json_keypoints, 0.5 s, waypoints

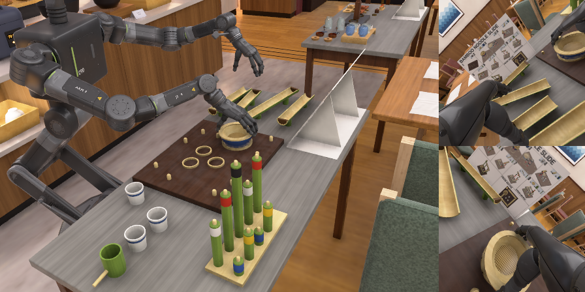R 642 32 69, 0 2 -100, 99 10 0, 96, tips 16 -24 117, 21 115 118, 4 116 120, -12 113 119, -28 107 101. L 610 354 174, 0 0 -100, -93 36 0, 96, tips 15 12 123, 21 -106 124, 4 -106 125, -13 -107 122, -28 -104 102. Base. Camera 961 -1163 801, -26 80 -54, 96 27 -6
{"right": {"points": [642.0, 30.2, 188.5, 584.0, 26.3, 68.6, 699.4, 38.0, 68.5], "thumb": [15.6, -23.8, 116.6], "index": [21.3, 115.2, 118.2], "middle": [4.1, 116.2, 119.7], "ring": [-12.2, 112.9, 118.7], "little": [-27.5, 106.6, 100.7]}, "left": {"points": [609.8, 354.2, 294.3, 555.5, 374.6, 174.3, 663.9, 333.4, 174.3], "thumb": [15.0, 12.0, 123.1], "index": [21.1, -105.7, 124.2], "middle": [4.0, -106.2, 125.3], "ring": [-12.5, -106.9, 121.5], "little": [-28.1, -104.4, 102.2]}, "base": [0.0, 0.0, 0.000]}

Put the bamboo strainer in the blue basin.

{"right": {"points": [641.8, 30.3, 184.9, 583.8, 26.3, 64.9, 699.2, 38.1, 64.8], "thumb": [14.2, -24.3, 116.2], "index": [21.3, 115.9, 118.1], "middle": [4.1, 116.9, 119.7], "ring": [-12.2, 113.5, 118.6], "little": [-27.7, 108.2, 100.2]}, "left": {"points": [609.8, 354.0, 294.3, 555.5, 374.4, 174.4, 664.0, 333.2, 174.3]}}
